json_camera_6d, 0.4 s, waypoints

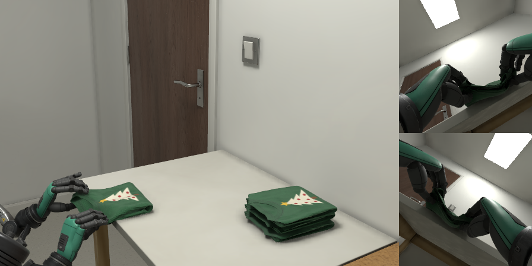R -268 227 1224, 67 -23 70, -8 -97 -24, 1, tips 14 35 125, 21 51 126, 2 50 127, -12 47 122, -28 49 109. L -327 175 1302, 98 -5 19, -3 92 40, 15, tips 15 -29 124, 21 -60 126, 4 -58 126, -12 -58 122, -28 -90 109. Base. Camera 593, 1 -95 -30
{"right": {"position": [-0.268, 0.227, 1.224], "rotation": [-0.734, -0.105, 0.671, -0.080, -0.968, -0.239], "gripper": 0.001, "thumb": [0.014, 0.035, 0.125], "index": [0.021, 0.051, 0.126], "middle": [0.002, 0.050, 0.127], "ring": [-0.012, 0.047, 0.122], "little": [-0.028, 0.049, 0.109]}, "left": {"position": [-0.327, 0.175, 1.302], "rotation": [0.195, 0.400, -0.896, -0.027, 0.915, 0.402], "gripper": 0.015, "thumb": [0.015, -0.029, 0.124], "index": [0.021, -0.060, 0.126], "middle": [0.004, -0.058, 0.126], "ring": [-0.012, -0.058, 0.122], "little": [-0.028, -0.090, 0.109]}, "base": [0.000, 0.000, 0.000]}

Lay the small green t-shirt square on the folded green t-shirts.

{"right": {"position": [-0.268, 0.227, 1.224], "rotation": [-0.734, -0.105, 0.671, -0.079, -0.968, -0.238], "gripper": 0.000, "thumb": [0.019, 0.074, 0.106], "index": [0.019, 0.029, 0.115], "middle": [0.005, 0.037, 0.119], "ring": [-0.012, 0.047, 0.121], "little": [-0.028, 0.049, 0.109]}, "left": {"position": [-0.327, 0.175, 1.302], "rotation": [0.195, 0.400, -0.896, -0.027, 0.915, 0.402], "gripper": 0.000, "thumb": [0.015, -0.035, 0.125], "index": [0.021, -0.050, 0.125], "middle": [0.004, -0.048, 0.125], "ring": [-0.012, -0.048, 0.121], "little": [-0.028, -0.090, 0.109]}, "base": [0.000, 0.000, 0.000]}
